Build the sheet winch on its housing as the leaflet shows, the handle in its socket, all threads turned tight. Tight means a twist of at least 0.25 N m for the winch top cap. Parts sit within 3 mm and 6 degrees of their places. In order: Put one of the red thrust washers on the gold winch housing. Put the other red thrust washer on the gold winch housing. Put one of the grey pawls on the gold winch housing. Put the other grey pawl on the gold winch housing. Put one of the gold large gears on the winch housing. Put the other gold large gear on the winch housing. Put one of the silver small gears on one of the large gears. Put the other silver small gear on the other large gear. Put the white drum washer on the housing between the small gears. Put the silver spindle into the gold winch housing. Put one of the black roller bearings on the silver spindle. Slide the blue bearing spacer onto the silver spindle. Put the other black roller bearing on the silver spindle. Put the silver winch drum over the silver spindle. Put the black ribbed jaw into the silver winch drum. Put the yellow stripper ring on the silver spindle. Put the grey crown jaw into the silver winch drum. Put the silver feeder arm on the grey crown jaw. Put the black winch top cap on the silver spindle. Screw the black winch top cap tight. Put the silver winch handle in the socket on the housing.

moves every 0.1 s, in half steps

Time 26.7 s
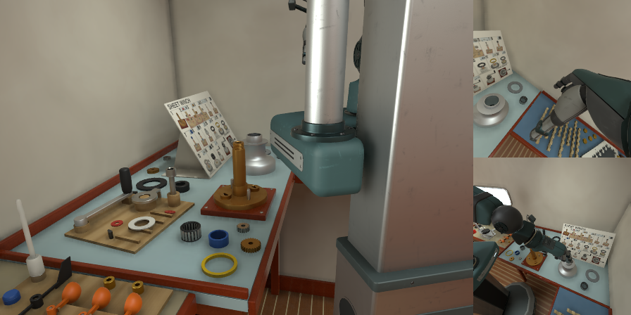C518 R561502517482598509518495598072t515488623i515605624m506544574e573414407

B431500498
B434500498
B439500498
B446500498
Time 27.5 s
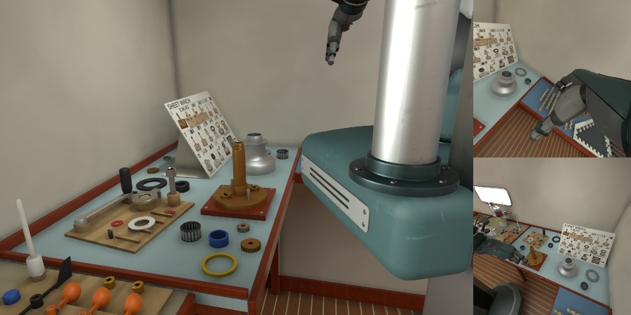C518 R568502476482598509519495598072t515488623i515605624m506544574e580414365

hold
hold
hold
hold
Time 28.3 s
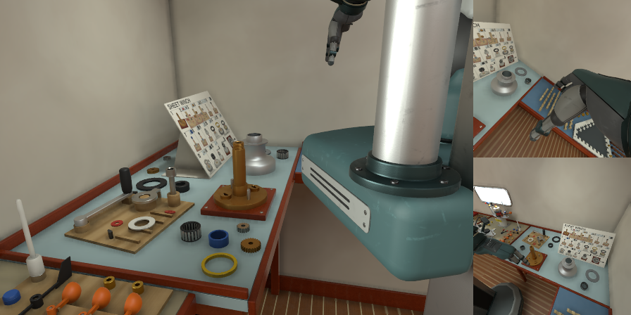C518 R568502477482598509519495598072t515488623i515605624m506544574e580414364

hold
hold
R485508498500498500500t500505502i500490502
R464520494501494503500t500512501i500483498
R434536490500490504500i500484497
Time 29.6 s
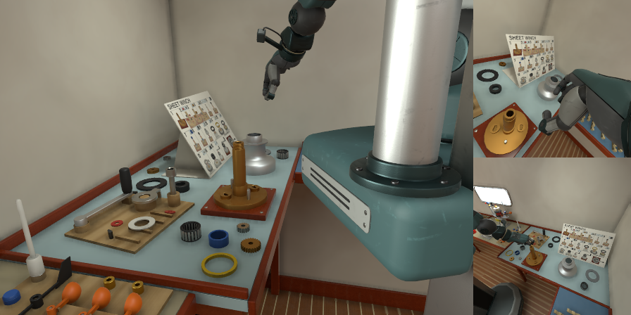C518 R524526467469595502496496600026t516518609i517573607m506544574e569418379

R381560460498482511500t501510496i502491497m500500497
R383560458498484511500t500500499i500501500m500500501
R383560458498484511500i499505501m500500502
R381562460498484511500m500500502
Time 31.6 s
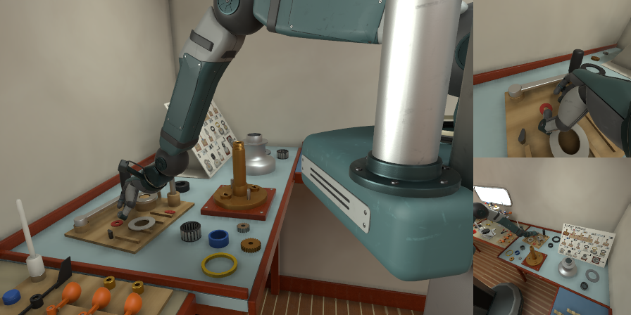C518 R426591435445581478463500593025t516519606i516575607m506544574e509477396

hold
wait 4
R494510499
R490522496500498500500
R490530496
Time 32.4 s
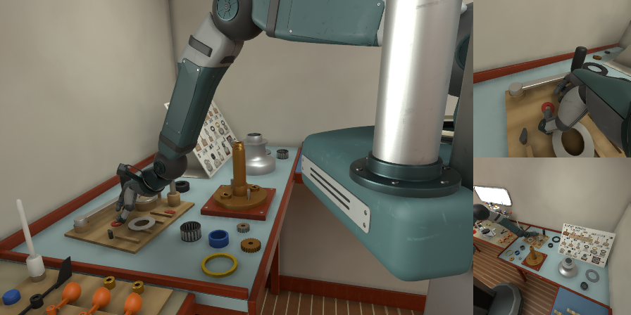C518 R424594435446581478463500593025t516519606i516575607m506544574e509479396

R495530497
R497528498
R498522499
R500514500
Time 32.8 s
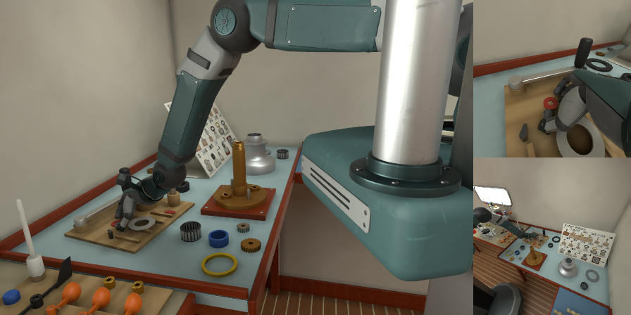C518 R423598434445581478462500593025t517519606i516575607m506544574e507484396

hold
hold
Rt500504501i500496501
hold
Rt500504500i500496500
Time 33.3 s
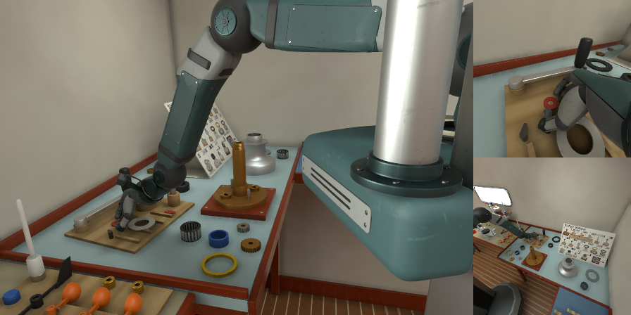C518 R424598434445581478462500593022t517521607i517572607m506544574e507484396

R502508501i501495501
hold
Rt499503500i500496500
Rt499503500i500495500
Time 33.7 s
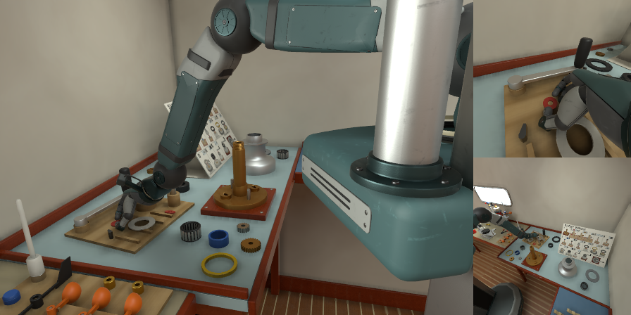C518 R424599434445581478462500593017t518524606i518567607m506544574e507485397

Rt499503500i500495500
Rt499504500
Rt499500500i500500501
Rt499502499i500498499m500500499
Rt499503499i500497499m500500497
hold
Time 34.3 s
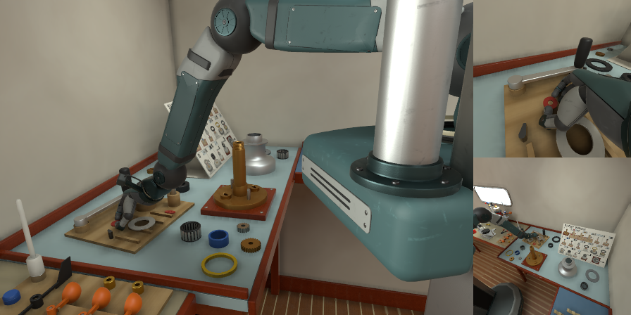C518 R424599434445581478462500593014t518525606i518565607m506544573e507485397

Rt499503499i500496499m500500497
Rm500500497
hold
Rm500500497
R502502501
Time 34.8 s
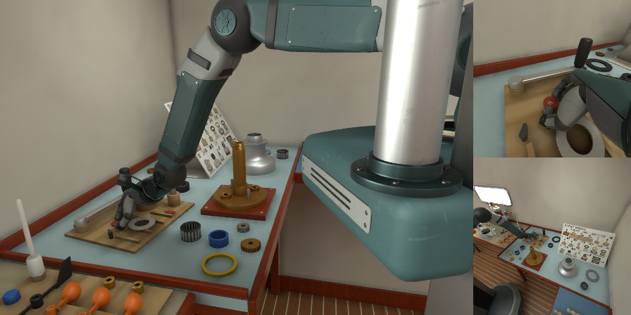C518 R424598434445581478462500593014t518526607i517566608m506544568e507484397

R502492501m500500497
R500480500500500500500
R500472500m500501498
R501478498t499500499i500497499m500501500
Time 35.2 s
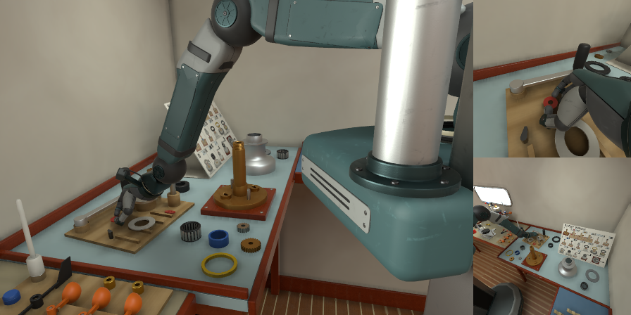C518 R424595434445581478462500593014t518526607i517566608m506544565e508481396

Rm500500501
Ri501496498
Rm500500502
hold
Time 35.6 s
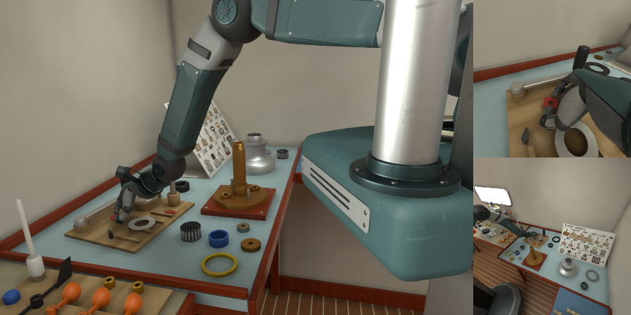C518 R424594434445581478462500593015t517525607i518565608m506544567e508480396

hold
hold
B498500500
B496500500
hold
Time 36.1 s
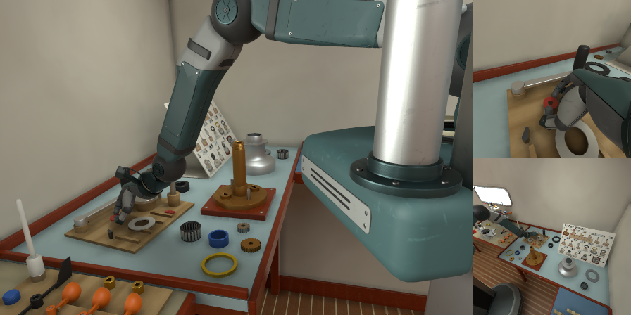C518 R424594434445581478462500593015t517525607i518565608m506544568e508480395

hold
hold
R504482500
R514462499500502500500
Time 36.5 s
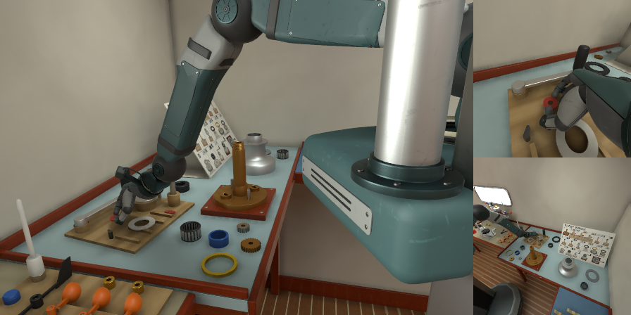C518 R424593433445581478462500593015t517525607i518565608m506544568e509479395

R549446504499504497500
R587444507496508495500
R616452506496512495500
R629468504496514495500
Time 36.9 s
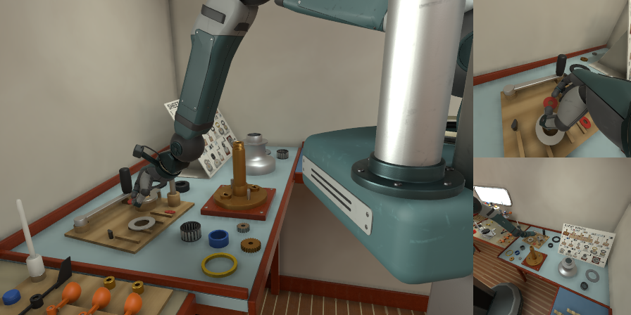C518 R440582435446582480468502595015t517525607i518565608m506544568e516463396

R635482501496514495500t500502499i500497499
R637488502498516496500m500500499
R638490501498516496500t500503499i500496499
R639492499499518497500m500500498
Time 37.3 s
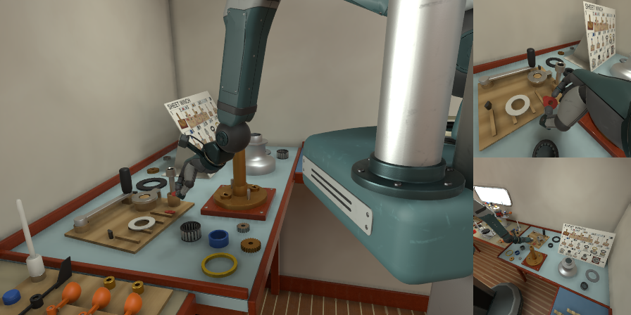C518 R468579435446583484479504598014t517526607i517565608m506544567e526452399

R638494501498520499500m500500498
R640496506500522500500
R637496519502526501500m500500499
R626498536503528502500
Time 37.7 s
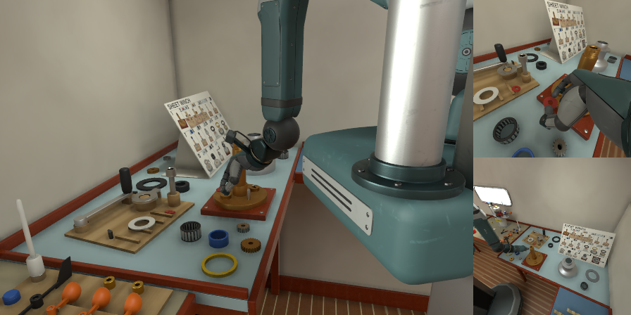C518 R496577436444582494495504600014t517526607i517566608m506544565e536447405

R594506565505528503500
R557516582505522503500
R527524571505514503500
R510528544
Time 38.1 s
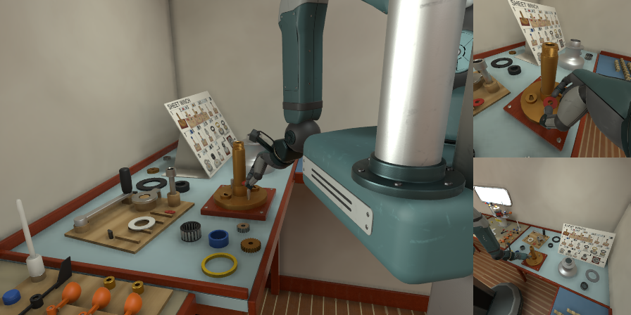C518 R509580450442581505510501599014t517526607i517566608m506544565e543451414

R505518519502502501500
R503506507t500501498i501497498
R503500502500500500500t500501499m500500501
R502500501m500500502
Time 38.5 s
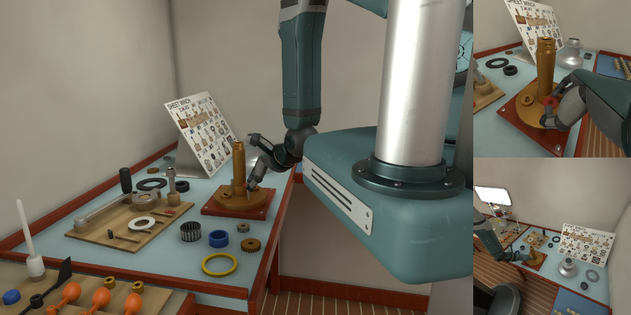C518 R510582452441581507511500599014t518526607i518566608m506544565e543454416

hold
R500506500i500497499
R500510500
R500514500
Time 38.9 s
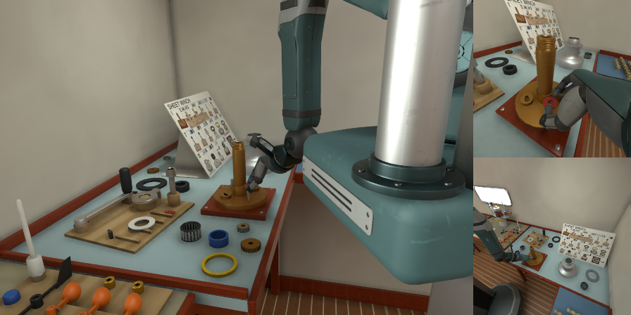C518 R510583453442581507511500599014t518526607i517566608m506544567e542455416

R501512498
R501510498
R500508500
hold
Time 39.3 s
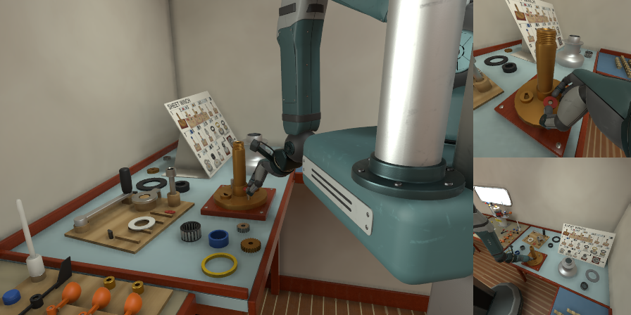C518 R510586452442581507511500599014t518526607i517565608m506544567e542457417

hold
hold
R500506500
R500512500
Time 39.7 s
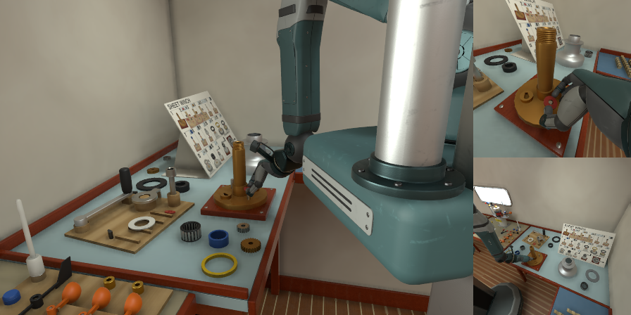C518 R510586452442581507511500599014t518526607i517565608m506544567e542458417

R500518500
R502520501
R502518501
R500516500
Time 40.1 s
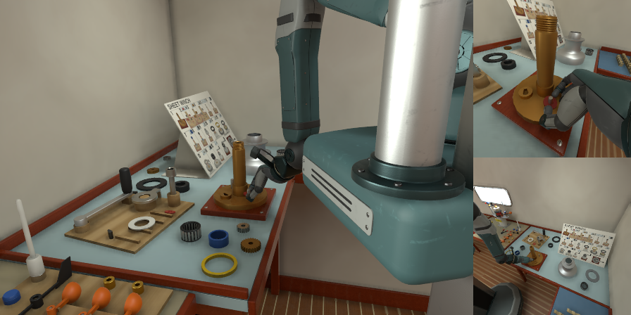C518 R510590452442581507511500599014t518526607i517565608m506544567e541461419

R499510502
hold
hold
Rm500500501
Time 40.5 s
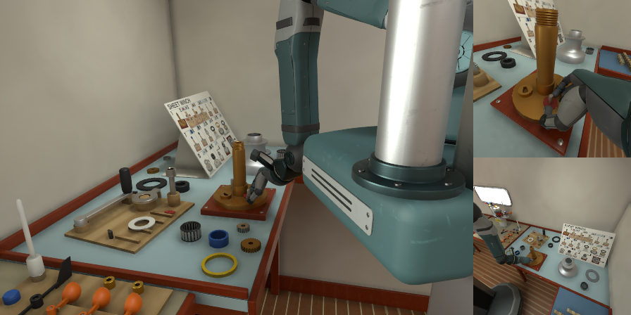C518 R510591452442581507511500599014t518526607i517565608m506544567e540463420

Rt500500499i500499500
Rt500499500i500501500m500500499
Rt500496500i500504500m500500499
Rt499494502i499506500
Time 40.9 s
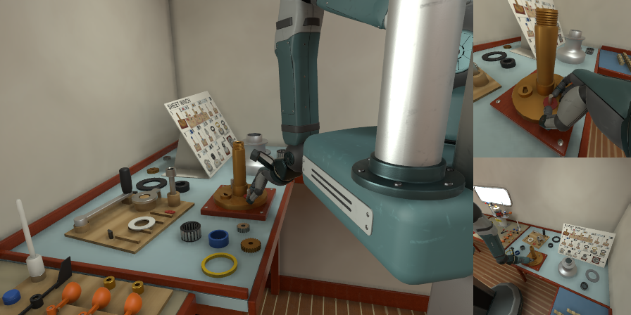C518 R510591453442581507511500599016t518524607i517566608m506544567e540463420

Rt499496500i499506500m500499503
Rt499499499m500499505
Rm500500506
R501498498m500500504
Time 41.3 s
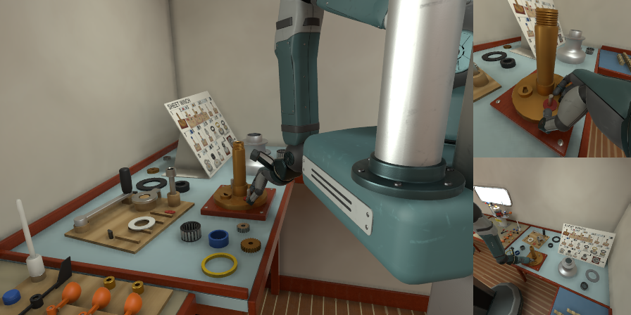C518 R510591453442581507511500599022t517521607i517572608m506543571e540463420

R502484497
R502468489498498499500t500498500i500503500m500500501
R505456473493498496500m500500501
R505452449488494493500
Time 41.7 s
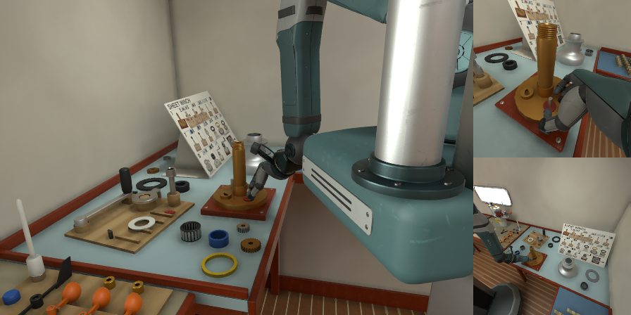C518 R510586450443582505511502599025t517519607i517574608m506544574e542456416

R494450426486484484500
R476450410483472478500
R451450411486460473500
R428454418489452472500
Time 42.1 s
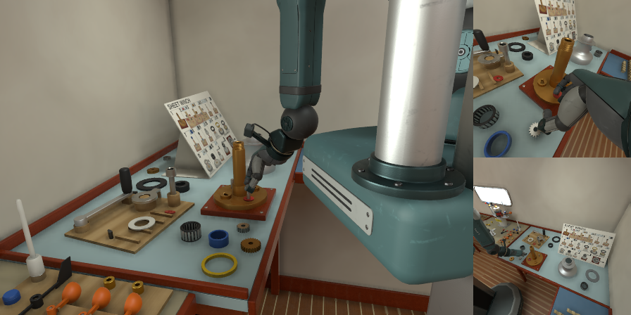C518 R507576433456589487494511599026t517519607i517575608m506543574e542440402

R411460427495448474500
R402466430500446477500
R397474427504444482500
R393478422507444485500
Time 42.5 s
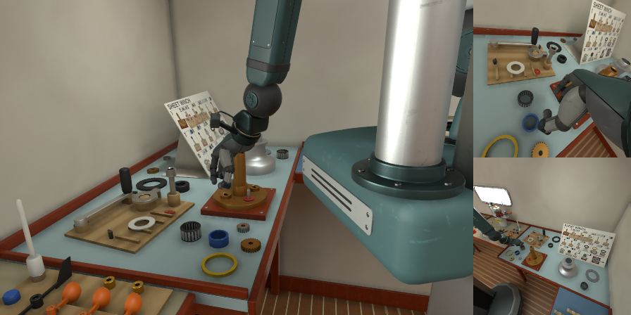C518 R489569418479594474460516590026t517519607i517575608m506543574e539433388

R394484413509442489500
R395490404511442490500
R401496394511442493500
R408500387512444496500
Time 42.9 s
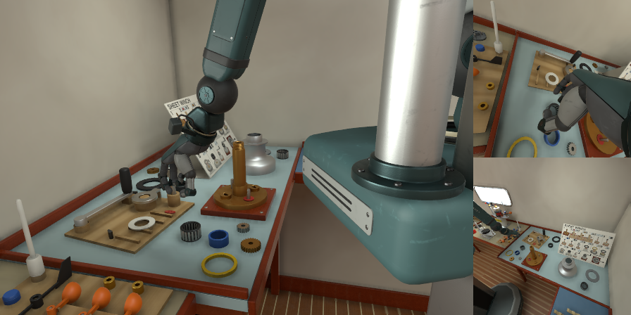C518 R470567400497597477428514568026t517519607i517575608m506543574e531434378

R415504379513446498500
R422508372513446501500
R434514367512448503500
R443516364513450506500
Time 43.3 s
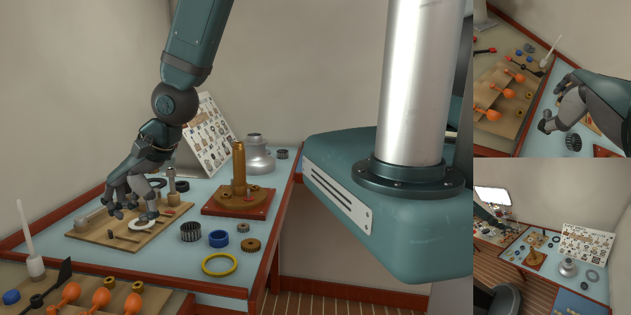C518 R454568377505599487408510537026t517519607i517575608m506543574e523437367

R457520361512450507500
R468522358512452507500
R478526360509456508500
R488528368509460508500
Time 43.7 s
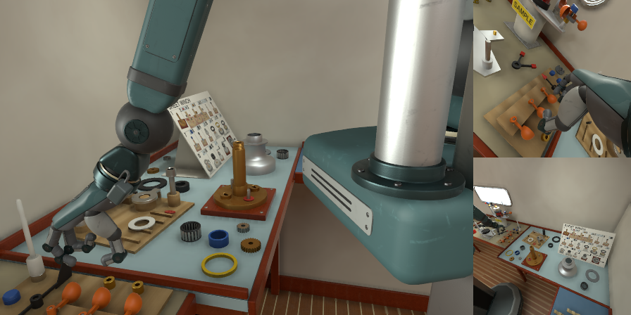C518 R447572350504600497400504505026t517519607i517575608m506543574e517442354

R496524399505470508500
R502516433503480507500
R501508463
hold
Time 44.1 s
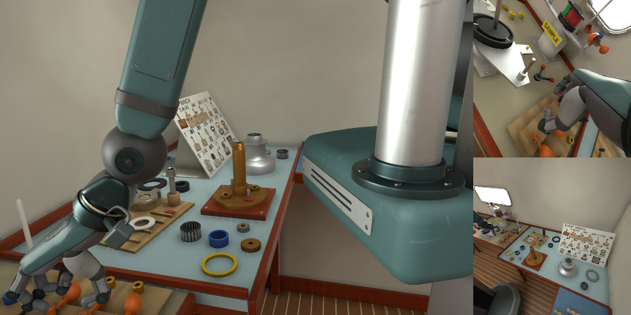C518 R447576335500600500401500489026t517519607i517575608m506543574e515445347

hold
R501500498500500500500
B500500499
B500500490
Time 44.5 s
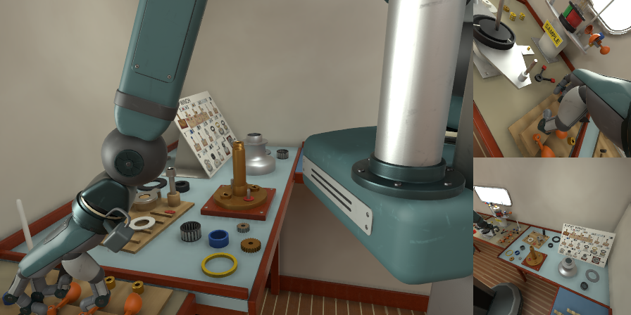C518 R447576335500600500401500489026t517519607i517575608m506543574e515445346

B500500473
B500500455
R501500503 B500500442
R501500503 B500500436
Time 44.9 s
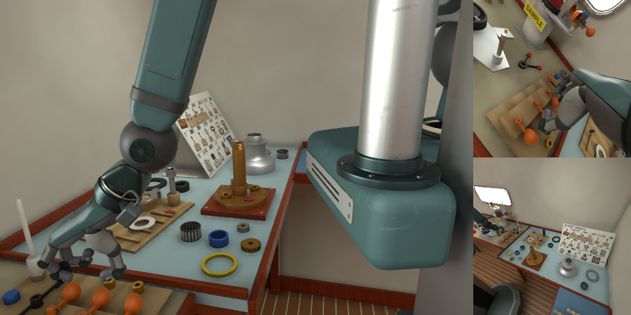C518 R447576354500600500400500502026t517519607i517575608m506543574e516445354

B500500437
B500500446
B500500461
B500500480
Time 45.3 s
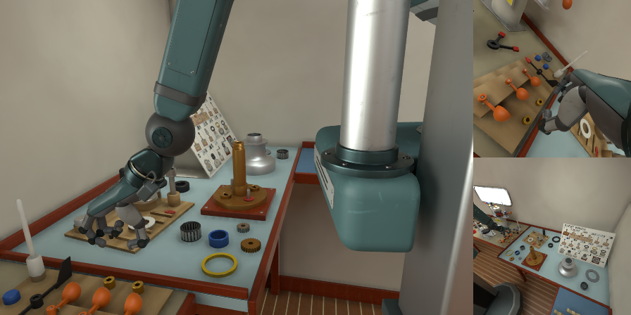C518 R451576373500600500401500517026t517519607i517575608m506543574e519445364

R499500497 B504500495
B513500501
B525500502
B537500501
